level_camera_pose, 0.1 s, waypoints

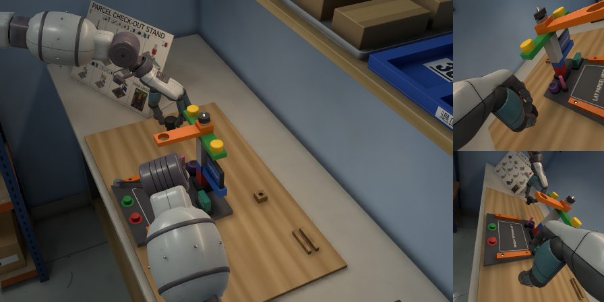R -105 910 836, 1 100 -1, 16 1 99, 38, tips 21 18 153, 21 98 154, 9 54 93. L -144 914 1208, 3 100 -1, -100 3 9, 28, tips 21 -33 153, 30 -81 154, 6 -82 154. Base. Camera 1057, 2 65 76, 100 -3 0
R474728459501600499516501599038t500500500i500500500m500500500 L464728552503600499400503509028t500500500i500500500m500500500 B500500500

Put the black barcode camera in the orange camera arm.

R474728459501600500516500599038i500499500 L473708547503600499404503528013t502480495i499513496m500507498 B500501500
